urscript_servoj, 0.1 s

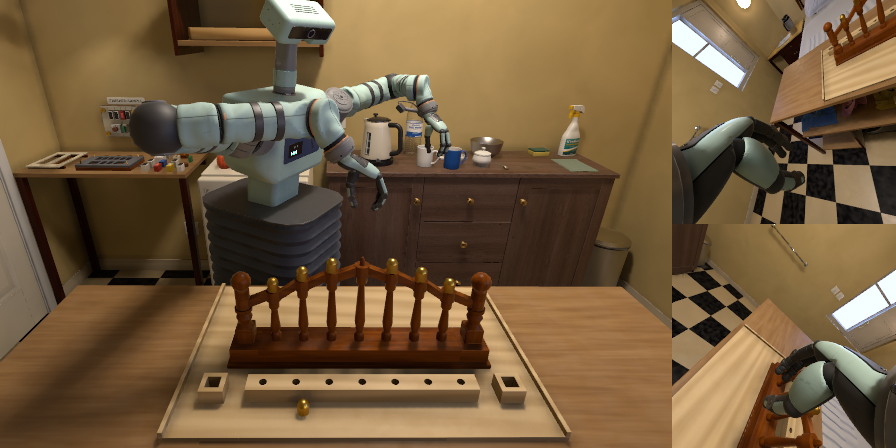R joints 69 97 -49 136 100 -70 65, 417 -248 285, 0 0 -100, 94 34 0, 29, tips 13 18 105, 20 61 106, 5 60 105. L joints 55 93 -33 134 102 -77 64, 418 252 286, 0 0 -100, -94 34 0, 29, tips 13 -19 105, 20 -60 105, 6 -60 105. Torso joints 249. Base. Camera 750 -976 611, -44 79 -42, 87 49 1
servoj([1.1998, 1.7003, -0.8574, 2.3691, 1.7425, -1.2304, 1.1263]) # right
rq_move(162) # right
set_thumb([0.013, 0.018, 0.105]) # right
set_index([0.020, 0.061, 0.106]) # right
set_middle([0.005, 0.060, 0.105]) # right
servoj([0.9596, 1.6300, -0.5678, 2.3462, 1.7803, -1.3474, 1.1230]) # left
rq_move(164) # left
set_thumb([0.013, -0.019, 0.105]) # left
set_index([0.020, -0.060, 0.105]) # left
set_middle([0.006, -0.060, 0.105]) # left
set_torso([0.249])
set_base([0.000, 0.000, 0.0000])

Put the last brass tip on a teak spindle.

set_thumb([0.012, 0.018, 0.105]) # right
rq_move(163) # left
set_thumb([0.012, -0.019, 0.105]) # left
set_base([0.000, 0.000, 0.0002])
